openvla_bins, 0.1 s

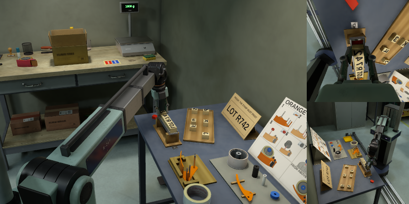R 45 47 1426, 14 87 47, 95 -25 19, 32. Base. Camera 773, 0 -90 -44

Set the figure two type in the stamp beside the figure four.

129 129 128 127 125 133 0 128 128 128
